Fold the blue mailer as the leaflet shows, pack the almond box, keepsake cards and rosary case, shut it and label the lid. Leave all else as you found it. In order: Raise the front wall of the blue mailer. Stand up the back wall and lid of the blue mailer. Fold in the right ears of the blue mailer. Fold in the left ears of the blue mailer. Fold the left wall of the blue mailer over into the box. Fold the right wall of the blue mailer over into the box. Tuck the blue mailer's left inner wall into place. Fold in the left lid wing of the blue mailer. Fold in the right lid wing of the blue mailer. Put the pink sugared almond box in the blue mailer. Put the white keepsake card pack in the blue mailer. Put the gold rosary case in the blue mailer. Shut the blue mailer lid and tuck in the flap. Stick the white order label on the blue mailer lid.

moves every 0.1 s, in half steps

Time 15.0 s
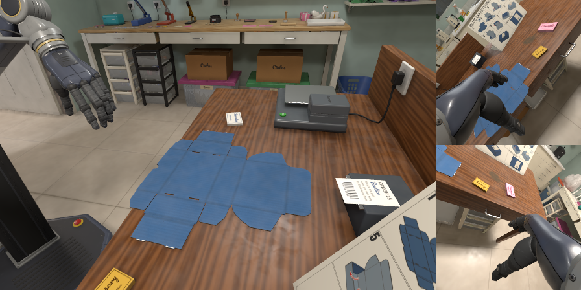C531 R373573315500600500581500441096t515488623i521606624m504606625r487607622l472604602e303575356 L424553381500600500419500559096t515512623i521394624m504394625r487393622l472396602e345548388

R500498502 L500500502
B502503505
B506512518
L501500504 B512523535
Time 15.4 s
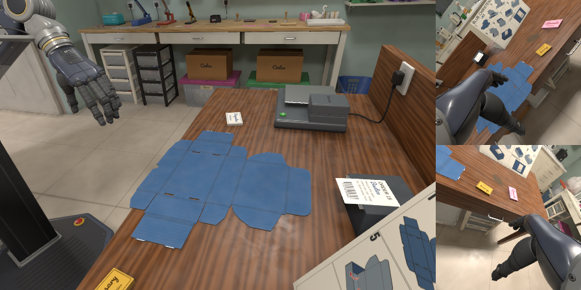C531 R379573319500600501583500444096t515488623i521606624m504606625r487607622l472604602e307575357 L427552387501600501417500556096t515512623i521394624m504394625r487393622l472396602e348548390

B517532549
B520539559
R501500504 B521542563
B520541562
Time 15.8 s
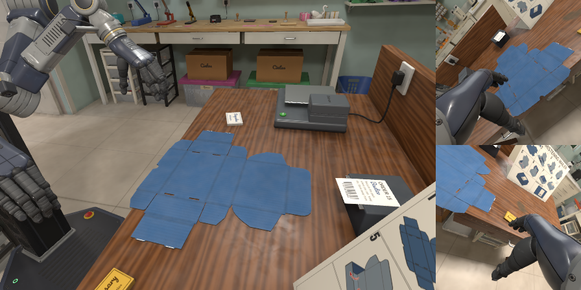C531 R415573344499600500592501461096t515488623i521606624m504606625r487607622l472604602e333575366 L449553420499600500408499539096t515512623i521394624m504394625r487393622l472396602e368548406

B518536556
B514528544
B509518528
B504507512
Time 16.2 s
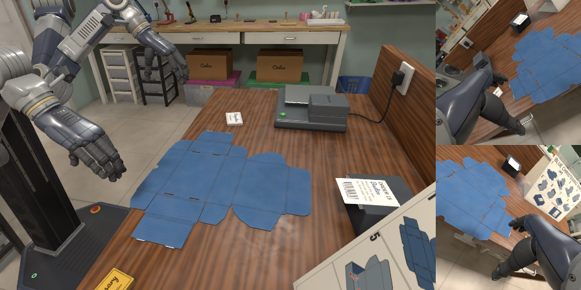C531 R433573364499600499596500472096t515488623i521606624m504606625r487607622l472604602e352576377 L458553443499600500404500528096t515512623i521394624m504394625r487393622l472396602e381548422

hold
hold
hold
hold
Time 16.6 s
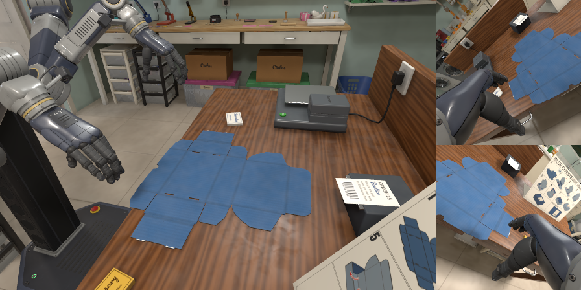C531 R432573362500600500596500472096t515488623i521606624m504606625r487607622l472604602e352575377 L457553441500600500404500529096t515512623i521394624m504394625r487393622l472396602e381548422

hold
hold
hold
hold
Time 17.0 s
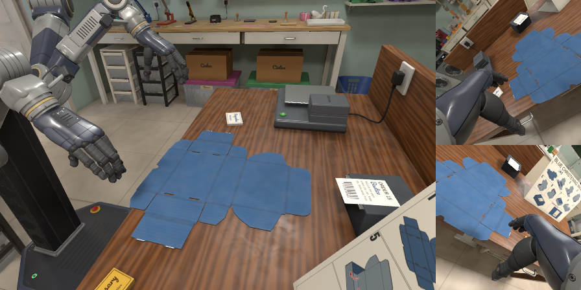C531 R432573363500600500596500472096t515488623i521606624m504606625r487607622l472604602e353575377 L458553442500600500404500528096t515512623i521394624m504394625r487393622l472396602e382548422

hold
L504496503500500498500
L509488504499500496500
L514480502497498491500e515504507
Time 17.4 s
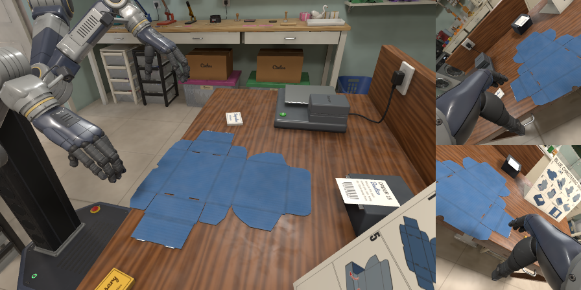C531 R432573363500600500596500472096t515488623i521606624m504606625r487607622l472604602e353575377 L460551442502600500404502528096t515512623i521394624m504394625r487393622l472396602e382547422

L520474502498498487500e520508514
L524466502497500485500e524508512
L530458503497500483500e530506514
L531452506498498479500e533508518
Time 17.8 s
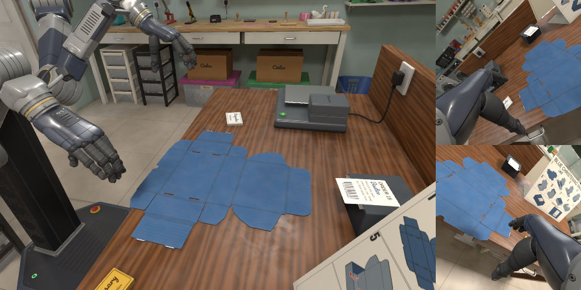C531 R432573363500600500596500472096t515488623i521606624m504606625r487607622l472604602e353575377 L466543442514599498405514527096t515512623i521394624m504394625r487393622l472396602e388549425

L534446504496500477500e537510523
L534440504496500475500e542510528
L534438504498500475500e543510532
L530436501501502474500e544510536
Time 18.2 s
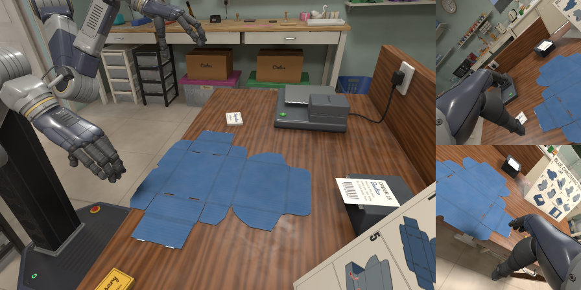C531 R432573363500600500596500472096t515488623i521606624m504606625r487607622l472604602e353575377 L475529442532595496409532527096t515512623i521394624m504394625r487393622l472396602e397551430

L529434499501504474500e546512541
L525436496501506474500e546512547
L521438494503508474500e545512553
L518444489503510474500e542512558
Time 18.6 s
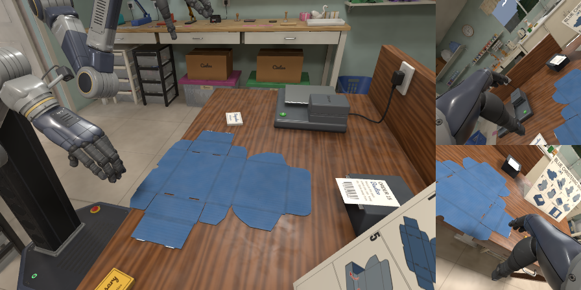C531 R432573363500600500596500472096t515488623i521606624m504606625r487607622l472604602e353575377 L481515441550586496419549532096t515512623i521394624m504394625r487393622l472396602e408553440

L515450486504510476500e542510562
L511456486506510481500e541508566
L507464483505512483500e538506572
L505476483507514485500e533506577
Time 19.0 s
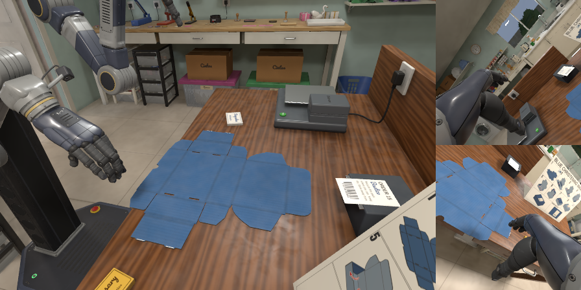C531 R432573363500600500596500472096t515488623i521606624m504606625r487607622l472604602e353575377 L484506437562578494430558541096t515512623i521394624m504394625r487393622l472396602e417554455

L503490482506514489500e528506580
L501502482507514493500e522504583
L499514484509514497500e515500584
L498526487506514501500e511498587
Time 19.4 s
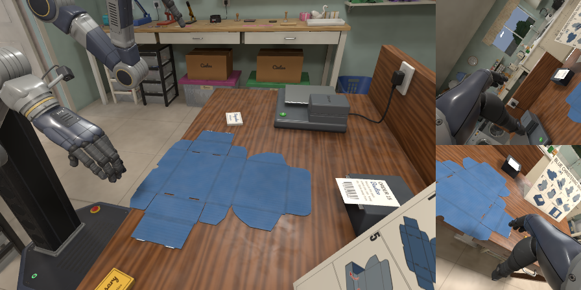C531 R432573363500600500596500472096t515488623i521606624m504606625r487607622l472604602e352575377 L485508433564576493437558552096t515512623i521394624m504394625r487393622l472396602e423555473

L497534491505514505500e506498589
L498538500505512507500e503492586
L497542506502508511500e497488585
L496544511502506513500e491486582
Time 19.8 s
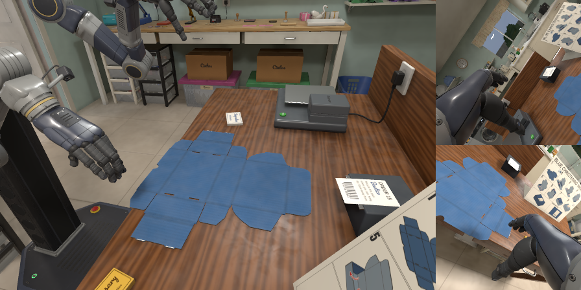C531 R432573363500600500596500472096t515488623i521606624m504606625r487607622l472604602e353576377 L485517433559581491438552558096t515512623i521394624m504394625r487393622l472396602e424553492

L495544517499506514500e488484579
L494546521499504516500e484484576
L493550525499500516500e479482571
L491550529497498518500e476482567
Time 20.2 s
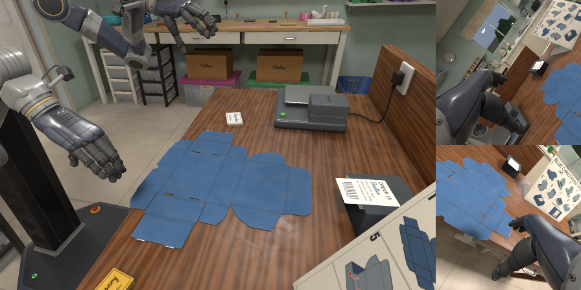C531 R432573363500600500596500472096t515488623i521606624m504606625r487607622l472604602e353575377 L484529438548587490433544559096t515512623i521394624m504394625r487393622l472396602e421549509

L488550530496498520500e475484561
L488550530496498520500e474484554
L486548530496496520500e471484550
L484544530497494518500e472486542
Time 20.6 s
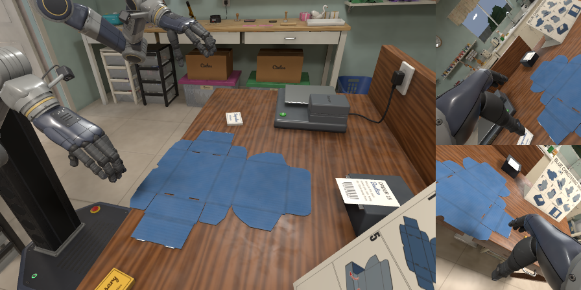C531 R432573363500600500596500472096t515488623i521606624m504606625r487607622l472604602e353575377 L481540445535593488425535556096t515512623i521394624m504394625r487393622l472396602e414546522

L485540526495494515500e473488536
L486536522495496515500e476488530
L486530520498496514500e481490525
L489522516498496512500e486492520
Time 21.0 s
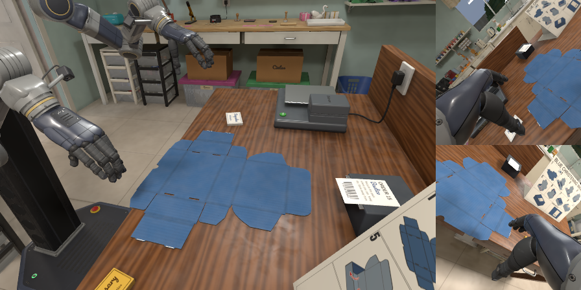C531 R432573363500600500596500472096t515488623i521606624m504606625r487607622l472604602e353575377 L478548450525596487420528552096t515512623i521394624m504394625r487393622l472396602e409544529

L490516512499496508500e489494514
L492510509499498504500e492496509
L495504503500500502500
hold
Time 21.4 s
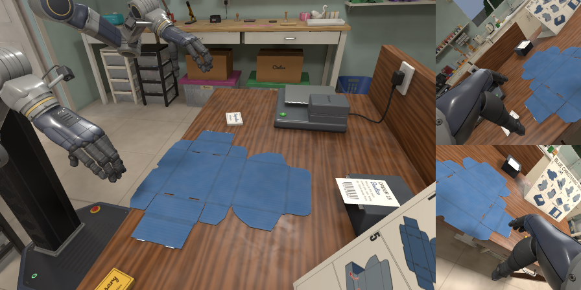C531 R432573363500600500596500472096t515488623i521606624m504606625r487607622l472604602e353576377 L477550452522597486418526551096t515512623i521394624m504394625r487393622l472396602e407543531

hold
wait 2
L496496499
hold
hold
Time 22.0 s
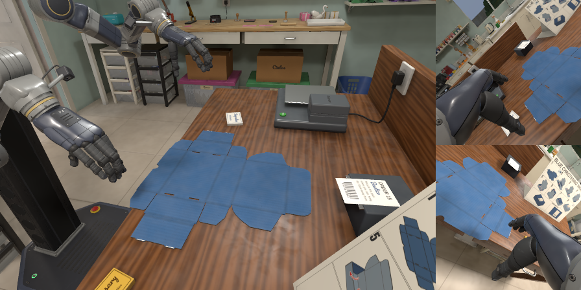C531 R432573363500600500596500472096t515488623i521606624m504606625r487607622l472604602e353576377 L477550452522597486418526551096t515512623i521394624m504394625r487393622l472396602e407543531

hold
R500498500
R504494501501500496500
R514484502501498492500
R524470502502496488500e519494487
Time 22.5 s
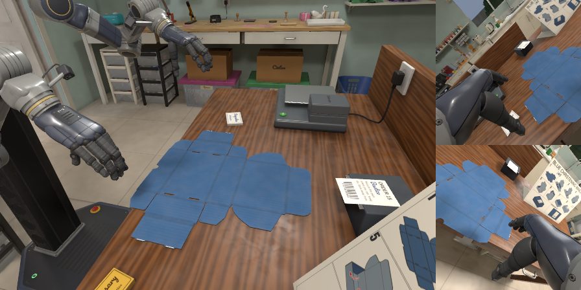C531 R434572363503600500596498472096t515488623i521606624m504606625r487607622l472604602e354575377 L477550452522597486418526551096t515512623i521394624m504394625r487393622l472396602e407543531

R532458504503494484500e524492478
R538450503504494478500e529492473
R544440502502492476500e533490465
R544432502503490474500e534486457 L496498497
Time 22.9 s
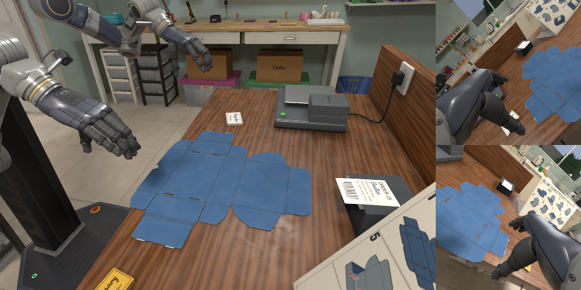C531 R444561364517598502596484477096t515488623i521606624m504606625r487607622l472604602e360573371 L477550452522597486418526551096t515512623i521394624m504394625r487393622l472396602e407543531

R541426499501490474500e530482448
R537428497499490473500e527478438
R532432493496488477500e521474429
R522440490493488481500e512470423
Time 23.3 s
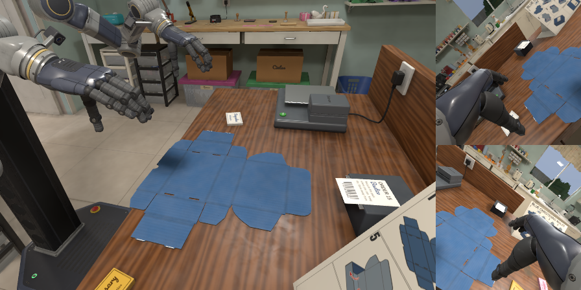C531 R454545363535594503593465486096t515488623i521606624m504606625r487607622l472604602e366568357 L477550451522597486418526551096t515512623i521394624m504394625r487393622l472396602e407543531

R514450488493488484500e500466419
R507466485494488491500e489462417
R499484482495490495500e476458417
R492500478494492501500e467458421
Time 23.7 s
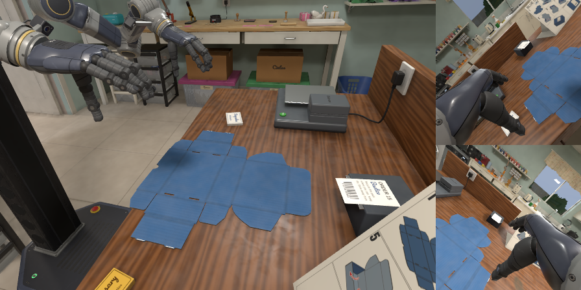C531 R456537360542591501591458496096t515488623i521606624m504606625r487607622l472604602e364560338 L477550451522597486418526551096t515512623i521394624m504394625r487393622l472396602e407543531

R485512473495494505500e462456426
R481522468496496509500e455456435
R477532467498500512500e453458445
R473534469500502512500e454460453
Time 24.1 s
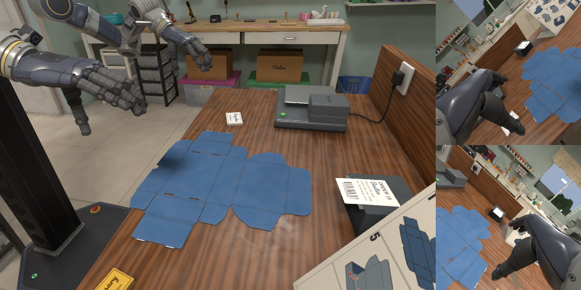C531 R452542353536593499593464499096t515488623i521606624m504606625r487607622l472604602e354550324 L477550451522597486418526551096t515512623i521394624m504394625r487393622l472396602e407543531

R471534470500502512500e456464462
R474530473500502512500e462470473
R480524478502502511500e473476481
R484516485501502506500e482484489
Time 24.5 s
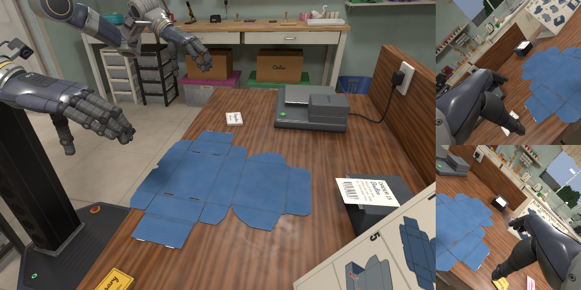C531 R446549347528596499596472498096t515488623i521606624m504606625r487607622l472604602e345544318 L476550451522597486418526551096t515512623i521394624m504394625r487393622l472396602e407543531

R489508492499502504500e491492494
Re498496498
hold
hold
L498498502
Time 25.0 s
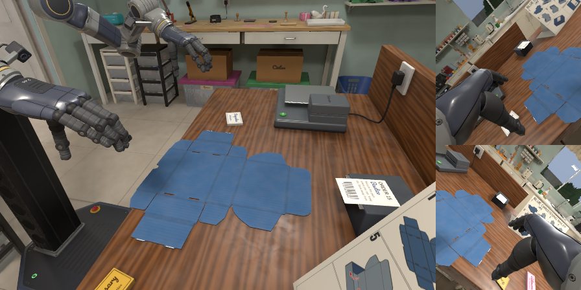C531 R445550346526597499597474497096t515488623i521606624m504606625r487607622l472604602e343543317 L476550451522597486418526551096t515512623i521394624m504394625r487393622l472396602e407543531

hold
R498498502
hold
R498498502
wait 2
R498500502 L498502500
R498510502e500512498 L498510500e502512498
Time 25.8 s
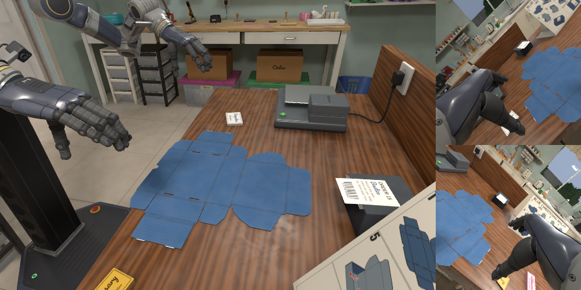C531 R445551346526597499597474497096t515488623i521606624m504606625r487607622l472604602e343543317 L476551451522597486418526551096t515512623i521394624m504394625r487393622l472396602e407543531

R498526500e500528498 L498526502e504528501
R498540500e500542500 L500540502e502540500
R498550500e497548504 L500548500e496546497
R498548500e495546503 L498548500e496546497
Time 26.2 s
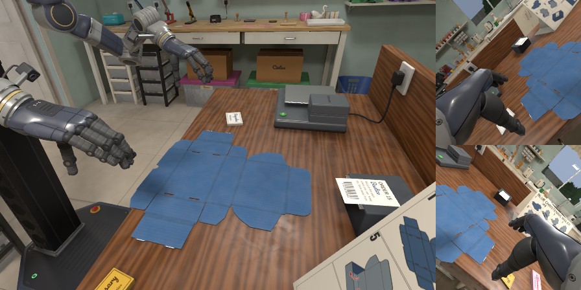C531 R445561346526597499597474497096t515488623i521606624m504606625r487607622l472604602e343551317 L477560451522597486418526551096t515512623i521394624m504394625r487393622l472396602e406551531

R498540502e500540500 L498542502e500542500
R498538502e502540498 L498538502e502540500
R498536502e502538498 L498536500e504538501
R498526500e505532495 L498526500e508532501
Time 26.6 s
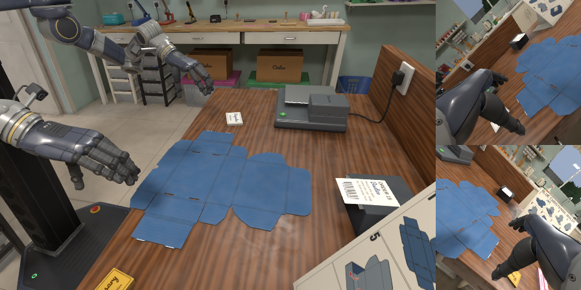C531 R445569346526597499597474497096t515488623i521606624m504606625r487607622l472604602e343560317 L477569451522597486418526551096t515512623i521394624m504394625r487393622l472396602e406561531

R498510500 L498510500
hold
hold
hold
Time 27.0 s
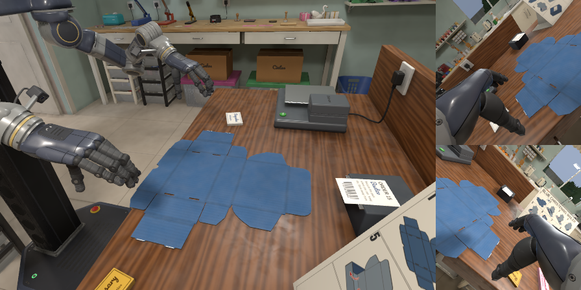C531 R445570346526597499597474497096t515488623i521606624m504606625r487607622l472604602e343562317 L476570451522597486418526551096t515512623i521394624m504394625r487393622l472396602e407562531

hold
hold
Lt517491502i501493497m500497500
Lt548461497i502480490m500484497r499493498l499498499
Lt558431479i504471482m500471491r498479491l496494496
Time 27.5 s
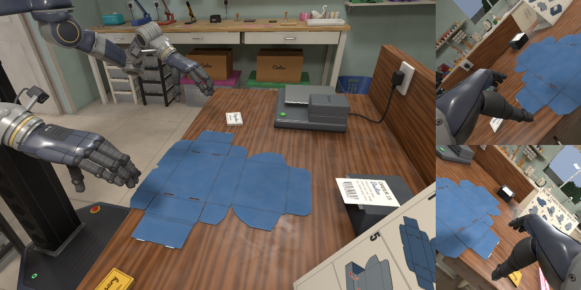C531 R445570346526597499597474497096t515488623i521606624m504606625r487607622l472604602e343562317 L477570451522597486418526551092t552489624i522381618m504382624r487388620l471394602e407562531

Lt535414459i505470476m500463482r497474486l492488490
Lt496424457m500472481r496474481l491486488
Lt481454472l492487487
Lt484480488i500497496r499494495l496495495
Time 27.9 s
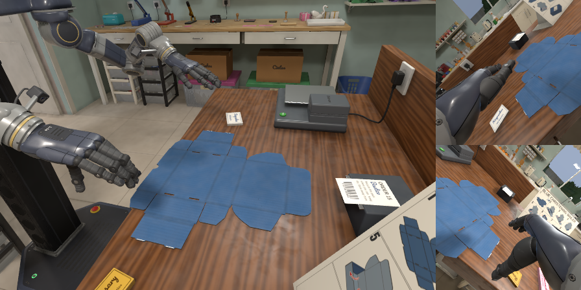C531 R445570346526597499597474497096t515488623i521606624m504606625r487607622l472604602e343562317 L477570451522597486418526551032t564402577i526360601m504349604r483358601l461379588e407562531

Lt492497500i497507507m500506506r500501501l498498497
Lt495511508i491537523m500543522r501524516l500508507
Lt489526512i492570525m500589508r504574513l506542517
Lt479539507i496577513m502592468r506594477l514574498
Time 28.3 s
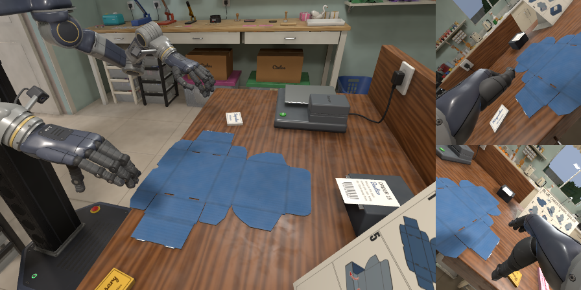C531 R445570346526597499597474497096t515488623i521606624m504606625r487607622l472604602e343562317 L477570451522597486418526551000t551417587i517414628m503422621r486415619l467409604e407562531

Lt469543496i499550501m503557450r506567450l515567465
Lt477529494i499520497r502524456l504536459
Lt486516494i500504499r501503481l505506474
Lt495505498i500502500m500500496r500500494l503500494
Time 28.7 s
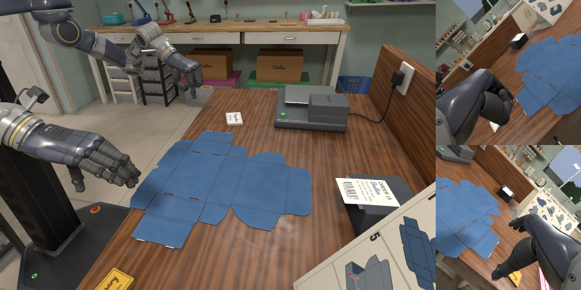C531 R445570346526597499597474497096t515488623i521606624m504606625r487607622l472604602e343562317 L477570451522597486418526551000t523453581i517447626m506457576r490460568l477462562e407562531

Lt498502499i500503499l501499496
Rt517509502i501507497m500503500r500501500 Lt498502499i500504499
Rt548539497i502520490m500516497r499508497l499502499
Rt558569479i504529482m500529491r498521491l496506496
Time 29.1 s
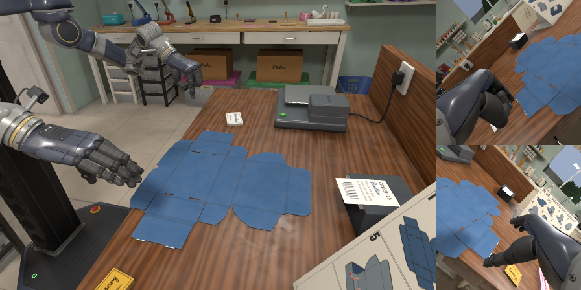C531 R445570346526597499597474497092t552511624i522619618m504618624r487612620l471606602e343562317 L477570451522597486418526551000t521455580i517451625m506456574r490460566l477461559e407562531

Rt535586459i505530476m500536482r497525486l492512490
Rt496576456m500528481r496525482l491514488 Li500501500
Rt481546472m501514489r497516487l492513487
Rt485520486i500503496m501505495r499506495l496505495
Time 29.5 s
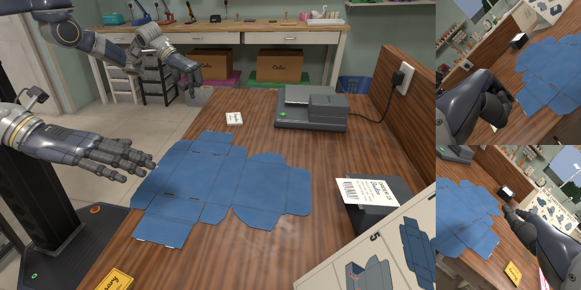C531 R445570346526597499597474497032t563598577i526640601m504651604r483642601l461621588e343562317 L477570451522597486418526551000t521456580i517453624m506456574r490460566l478461559e407562531

Rt493504499i497493507m500494505r500498501l498502497
Rt495488508i491463523m499456521r501476515l500492507
Rt488473513i492430525m500410506r504426512l506458517
Rt477460508i496423513m502408467r506407476l514426498
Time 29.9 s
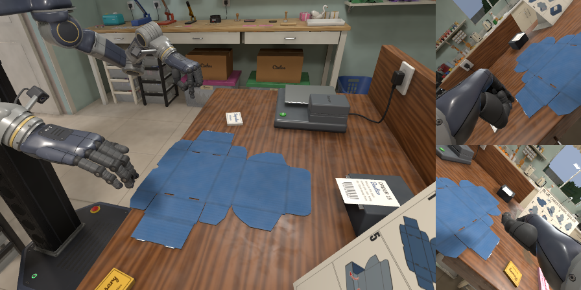C531 R445570346526597499597474497000t550582587i517586628m504577620r486584619l467591604e343562317 L477570451522597486418526551000t521456580i517453624m506456574r490460566l478461559e407562531

Rt470458496i499450501m502445450r506433450l515433465
Rt477472494i499480497r502476456l504464459
Rt488485495i499496499r501497482l505494474
Ri500498499m500499497r500500495l503500494
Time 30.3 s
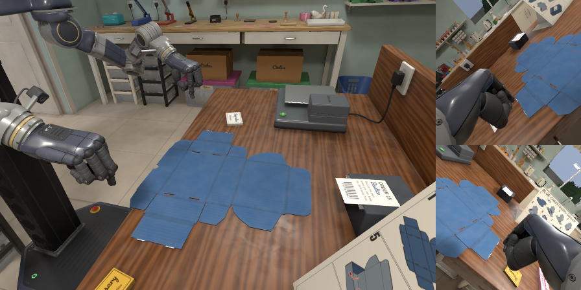C531 R445570346526597499597474497000t524547582i516553626m506544575r490540568l477538562e343562317 L477570451522597486418526551000t521456580i517453624m506456574r490460566l478461559e407562531

R499502508500500498500t499498499l501501496 L499500496500502500500
R493518539499500492500t497498499i501496499 L505508462500514500500
R489534573501502484500i501496499r500500499 L513518427500526500500
R488540589500502480500 L516522413500532500500
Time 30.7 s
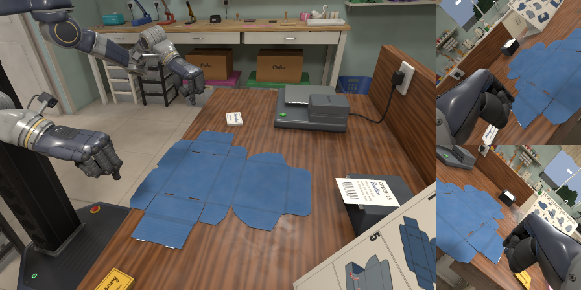C531 R444575357534594499594466496000t521545581i518548625m506543574r490540566l477539559e342570322 L478573440519597484426525562000t521456580i517453624m506456574r490460566l478461559e412562528

R486540591500502478500i500499500e477574573 L516520413500534500500e551486464
R486538591500502478500e469568582 L516518413498534500500e551482463
R486538589500502480500e464560587 L516520413498534498500
R486538589500504480500e463544579 L516520413498534498500
